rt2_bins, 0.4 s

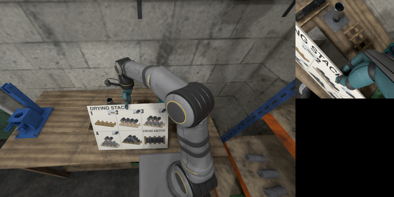R 374 244 274, -69 0 -73, 73 0 -69, 0, tips 14 32 104, 18 42 105, 3 42 105. Base. Head -3 50. Camera 17 156 761, 64 -3 -77, -5 -100 0

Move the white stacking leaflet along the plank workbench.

0 94 160 128 128 128 128 255 128 128 128 128 128 128 128 128 128 128 128 128 128 128
